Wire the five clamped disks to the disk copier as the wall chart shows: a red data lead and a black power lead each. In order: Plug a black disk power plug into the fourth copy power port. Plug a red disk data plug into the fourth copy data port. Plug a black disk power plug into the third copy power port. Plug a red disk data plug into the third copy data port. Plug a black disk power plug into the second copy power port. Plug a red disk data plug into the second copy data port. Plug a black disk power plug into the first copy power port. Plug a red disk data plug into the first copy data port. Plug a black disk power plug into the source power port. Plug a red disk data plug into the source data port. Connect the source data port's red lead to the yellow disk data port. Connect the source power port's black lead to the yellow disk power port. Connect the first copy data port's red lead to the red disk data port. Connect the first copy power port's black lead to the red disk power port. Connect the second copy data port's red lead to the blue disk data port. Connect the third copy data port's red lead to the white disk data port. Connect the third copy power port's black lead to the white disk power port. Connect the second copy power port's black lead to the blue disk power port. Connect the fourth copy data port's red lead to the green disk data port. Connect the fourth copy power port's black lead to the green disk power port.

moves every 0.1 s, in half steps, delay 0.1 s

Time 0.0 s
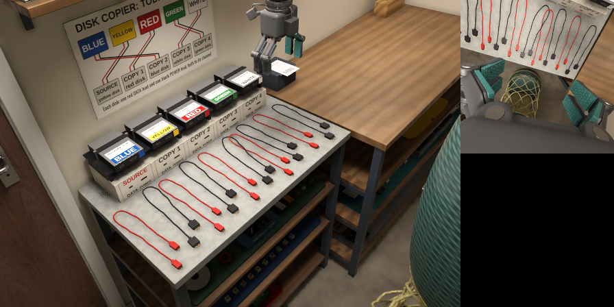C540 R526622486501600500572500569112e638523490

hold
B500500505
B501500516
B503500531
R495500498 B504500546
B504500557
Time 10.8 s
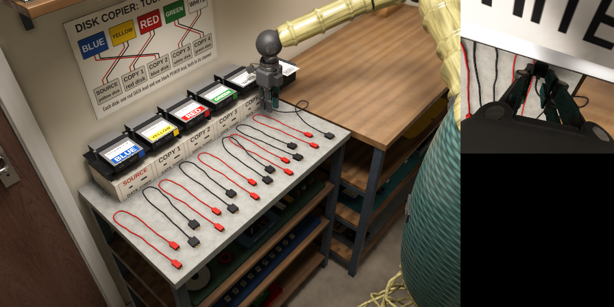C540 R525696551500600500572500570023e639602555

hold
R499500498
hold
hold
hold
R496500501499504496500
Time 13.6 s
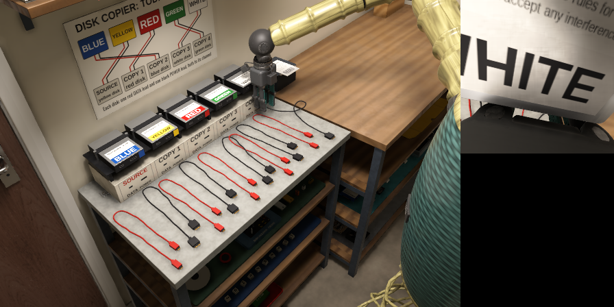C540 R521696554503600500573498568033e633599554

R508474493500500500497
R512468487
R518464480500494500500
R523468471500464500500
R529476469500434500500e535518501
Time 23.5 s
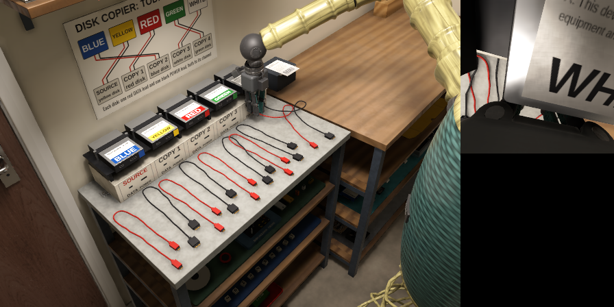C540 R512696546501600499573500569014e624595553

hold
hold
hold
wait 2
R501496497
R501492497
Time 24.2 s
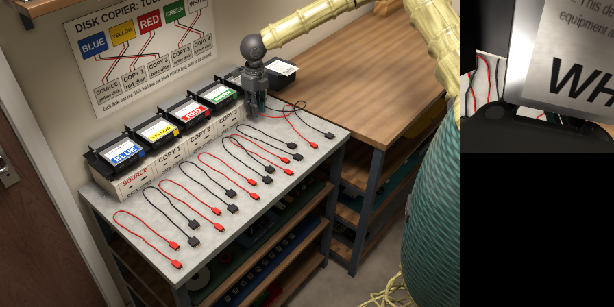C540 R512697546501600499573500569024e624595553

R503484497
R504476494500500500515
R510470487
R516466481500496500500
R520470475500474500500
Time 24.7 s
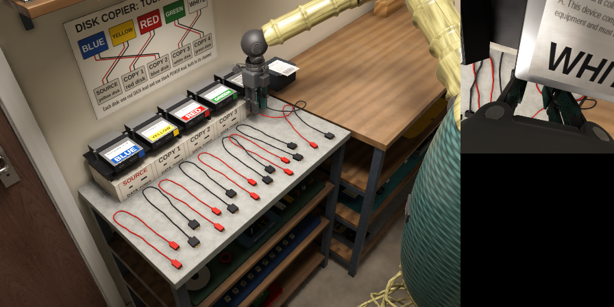C540 R514691544500600499572500569039e628594553

R521476472500448500500e525508503
R522482468502430499500e525510503
R523486467502422499500e525512503
R523488465500416500500e525514503
R524492463499412498500e520512503
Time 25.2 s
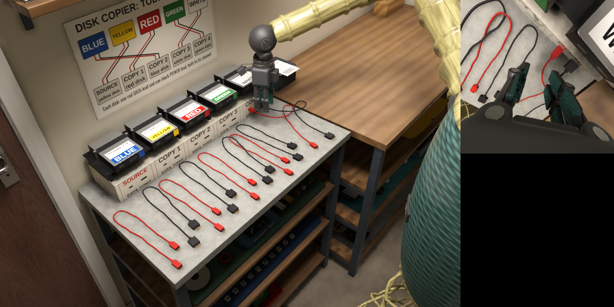C540 R520685536500600500522500597039e636596554

R524496463501408497500e520510503
R522498463502406499500e516514502
R522500463500404500500e520514503
R522502463500402500500e516516502
R521504461500402500500
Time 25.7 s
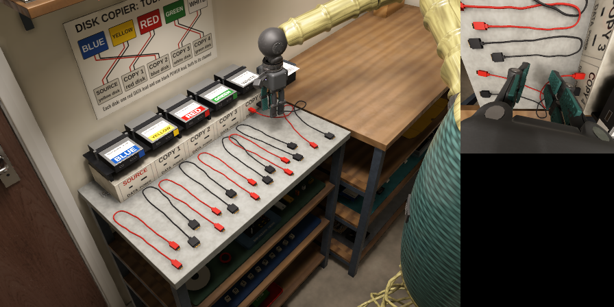C540 R527685526500600501436500577039e641600554

R521508461500404500500
R519510462500404500500
R519510462500406500500e507512502
R519514462500408500500e507512502
R518518465500412500500e503510501
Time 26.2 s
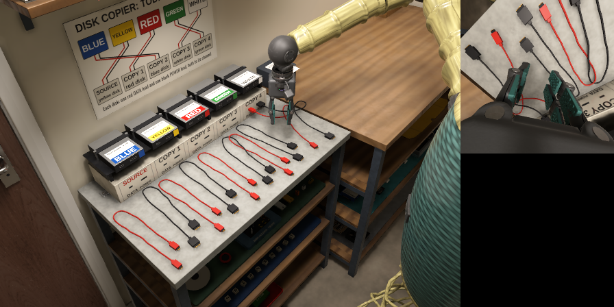C540 R533687516500600500400500496039e644603555

R515520468500416500500e498510501
R514522471500424500500e498506501
R510524477500436500500e496506501
R506524483500450500500e494506502
R504520490500472500500e496506501
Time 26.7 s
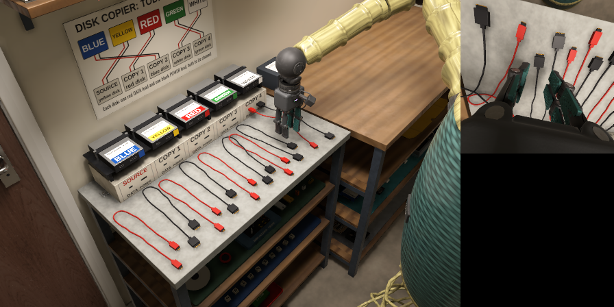C540 R536694508500600500428500431039e643605555

R502514495500490500500e498502501
R501510497e498502501
R499506498e498502501
Re498504501
hold
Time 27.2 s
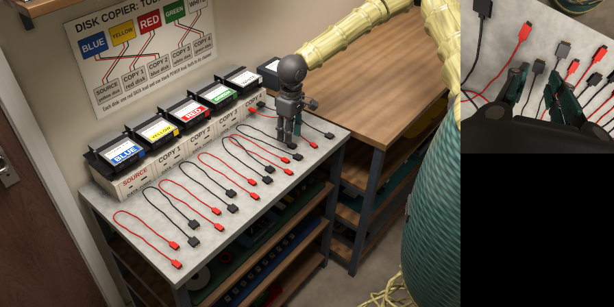C540 R537697507500600500434500425039e642605555

hold
R500500500
hold
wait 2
R497512503500500500496
R494524507
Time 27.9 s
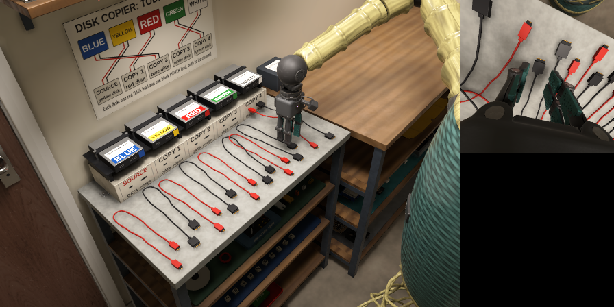C540 R537698508500600500434500425036e642606555

R496528506
R500526500
R501518497
R499510498
R499506498
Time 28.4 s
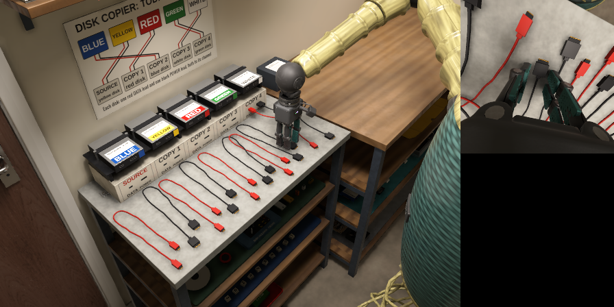C540 R536705509500600500434500425035e639606556

hold
R500500500
R500500500500502500465
hold
hold
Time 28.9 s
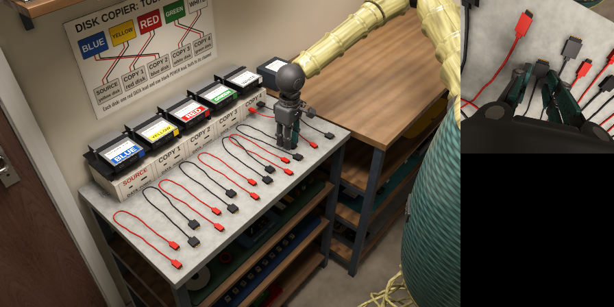C540 R536705509500600500433500426023e639606556

hold
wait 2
R499496498
R499492498
R499484498
R498474501500502500500
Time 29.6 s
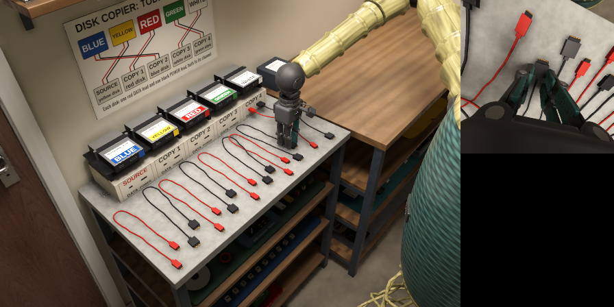C540 R536703509500600500433500426023e640606556

R493466503500522500500
R488460503500546500500
R483460505499566498500e492482497
R477464507499580498500e486482497
R471472509500590500500e480482497
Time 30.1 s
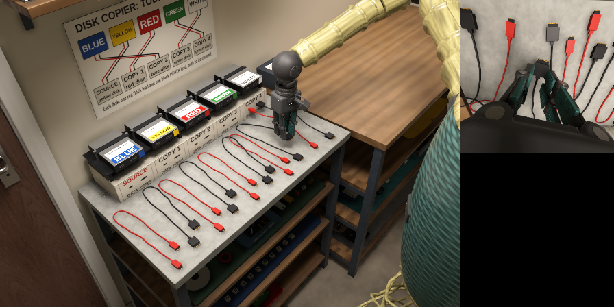C540 R532693510500600500406500465023e639602555

R467476513500596500500e473478496
R463482515500600500500e471476497
R463486515498604501500e470476495
R462492517498606501500e467474494
R462496517500606500500e463478493
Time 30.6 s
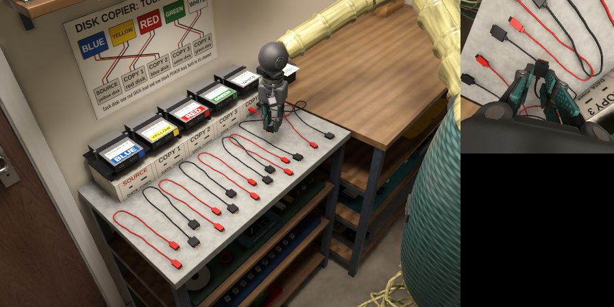C540 R522689515500600500419500559023e630595553

R462500517500604500500e463482493
R461504520500606500500e463482493
R463506521498604501500e465482492
R465508520500600500500e465484492
R467512520500598500500e465486492
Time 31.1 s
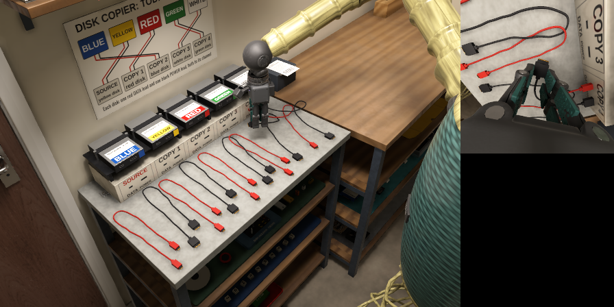C540 R512690520500600500506500600023e620590551

R468514521501592502500e467486492
R468516523501584502500e469490493
R471516520500574500500e467496494
R475514519500546500500e474498495
R479512517501518502500
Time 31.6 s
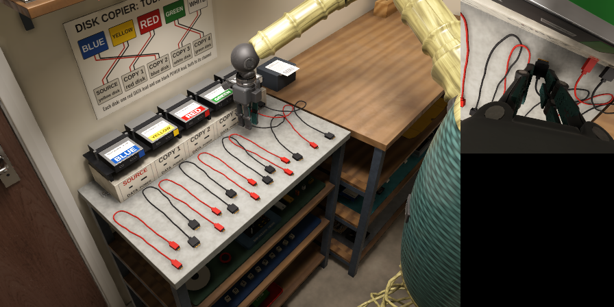C540 R503695526500600500570500572023e610588549

R485510512501506502500
R490508508
R493504505
R497502503
R498500501
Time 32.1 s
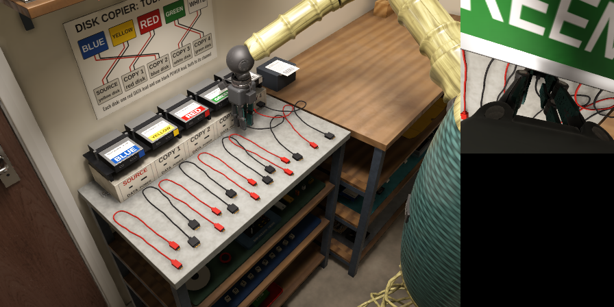C540 R501697529500600500572500570023e608589549

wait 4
R500500500
hold
hold
hold
R498498501499502498500
R495498504500504496500
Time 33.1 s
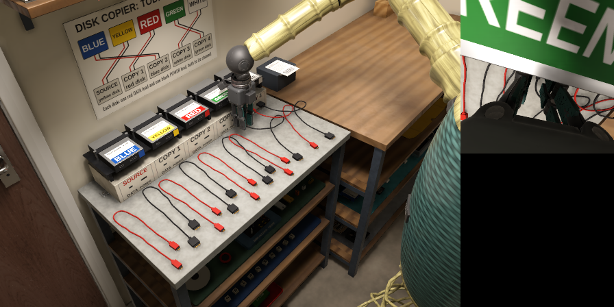C540 R500697529500600500572500570023e607589549

R493500505
R493500505
R492500507
R493498509
R489502511
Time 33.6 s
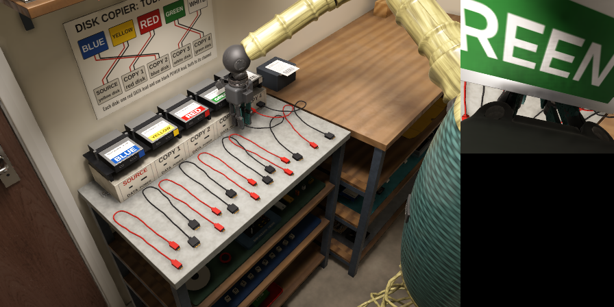C540 R499697531502600500573499569023e605588548

R486502514
R487502511
hold
R497502503
R502502499
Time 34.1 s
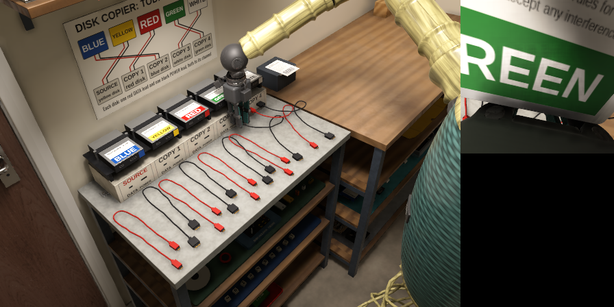C540 R498697532502600500573498569023e604588548

R500502496
R501500497
Re501510504
hold
hold
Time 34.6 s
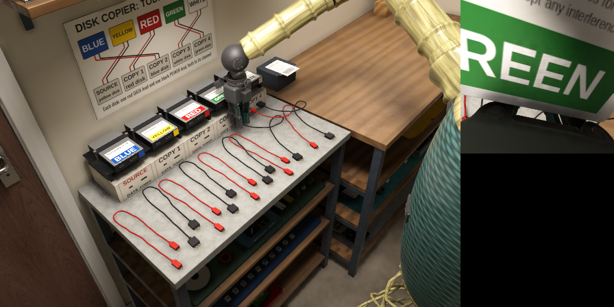C540 R498697532501600501573498569023e605589548

R501500497499500498510
hold
hold
hold
hold
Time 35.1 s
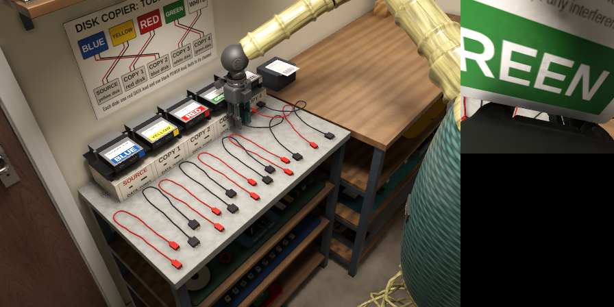C540 R498697532502600500573498569033e605589548

hold
R499496498
R499492498
R502482495
R507470491500500500497
R515464483
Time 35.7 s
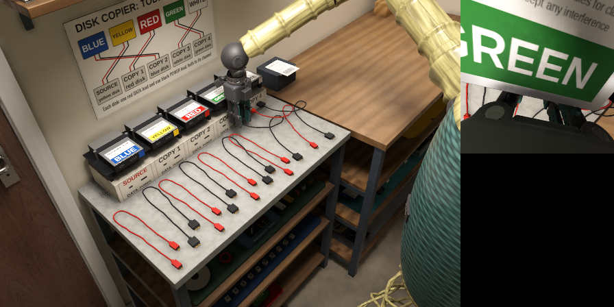C540 R499693531502600500573498569030e606587548

R522464474500494500500
R525470471500466500500e532496505
R529478465500436500500e533506508
R530484462500420500500e531506507
R531488460500412500500e529510508
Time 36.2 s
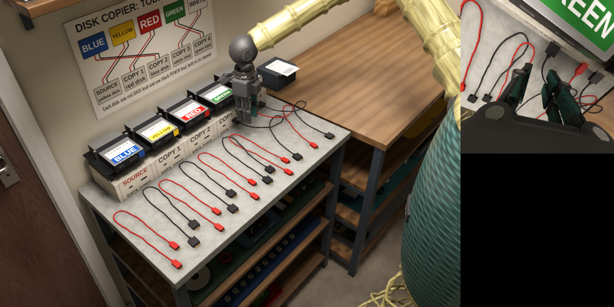C540 R506686523501600501538499592030e615586549

R531492458500408500500e527514509
R531494460500404500500e524514507
R531498460500400500500e522514506
R531500458500398500500e519514505
R530502456500396500500e517512504
